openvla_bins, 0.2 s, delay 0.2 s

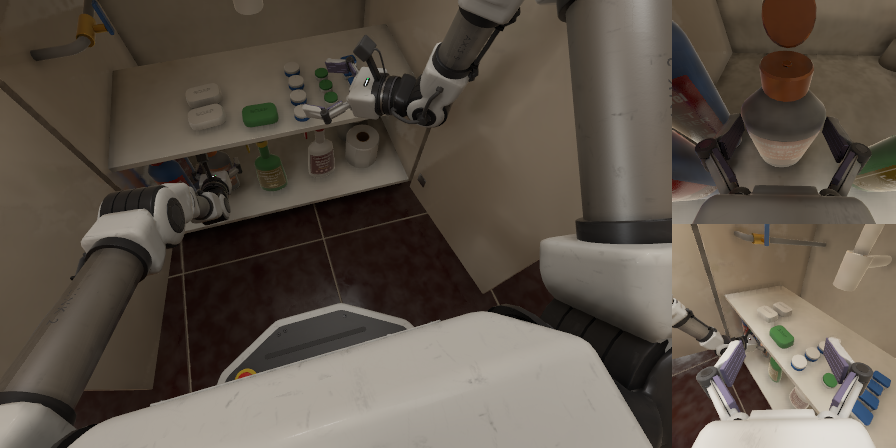R -37 -259 619, -88 -26 39, 38 -89 25, 96. L -348 -178 967, -20 -65 73, 98 -20 10, 96. Camera 981, 0 -45 -89

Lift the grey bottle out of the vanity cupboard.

128 128 128 128 128 128 255 129 128 128 128 128 128 255
